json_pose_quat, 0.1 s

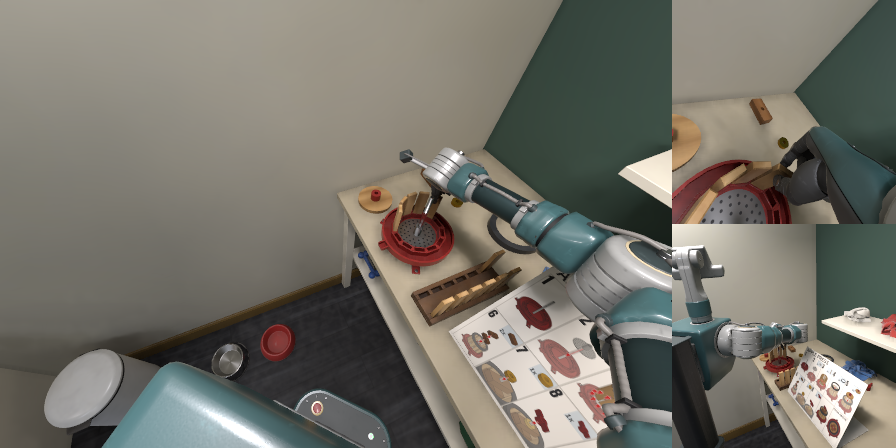R 708 -44 137, 5 -2 -100, 96 -29 5, 0, tips 15 38 124, 16 57 125, 7 45 63, -10 43 55, -22 42 51. Base. Camera 124 26 692, 55 23 -80, 39 -92 0
{"arm": {"position": [0.708, -0.044, 0.137], "rotation": [0.021, 0.802, 0.596, 0.013], "gripper": 0.000, "thumb": [0.015, 0.038, 0.124], "index": [0.016, 0.057, 0.125], "middle": [0.007, 0.045, 0.063], "ring": [-0.010, 0.043, 0.055], "little": [-0.022, 0.042, 0.051]}, "base": [0.000, 0.000, 0.000]}

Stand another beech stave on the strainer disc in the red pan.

{"arm": {"position": [0.708, -0.043, 0.132], "rotation": [0.022, 0.802, 0.596, 0.014], "thumb": [0.016, 0.052, 0.119], "index": [0.018, 0.045, 0.121], "ring": [-0.010, 0.044, 0.055]}}
